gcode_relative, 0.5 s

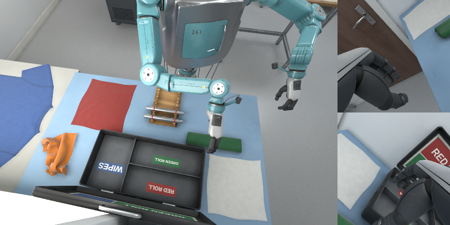R 576 -75 1005, 15 -5 -99, 93 -33 16, 86, tips 15 -3 124, 21 97 125, 4 97 125. L 456 311 993, 0 0 -100, -100 8 0, 33, tips 15 -23 124, 21 -71 126, 4 -71 125. Base. Camera 765 -314 1683, -45 12 -89, 19 98 3

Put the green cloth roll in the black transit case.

T1 G91 G1 X-20.1 Y54.0 Z-51.5 A2.4 B7.1 C0.1 S86.1
T2 G91 G1 X0.1 Y0.8 Z-0.2 A0.0 B0.0 C0.0 S33.6
